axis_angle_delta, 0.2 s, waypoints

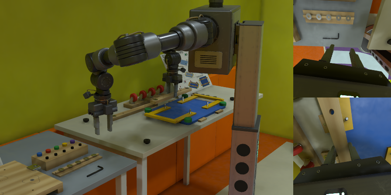R 345 -376 77, 0 0 -100, -94 35 0, 37. L 410 460 142, 0 0 -100, -53 -85 0, 49. Base. Camera -247 1898 727, 30 -91 -28, -95 -31 0

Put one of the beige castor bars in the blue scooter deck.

right position: -0.3 0.5 0.1; rotation: 0.00 0.09 -1.00 0.3; gripper: 2.7
left position: 0.0 0.0 0.0
base: 0.0 0.0 0.0
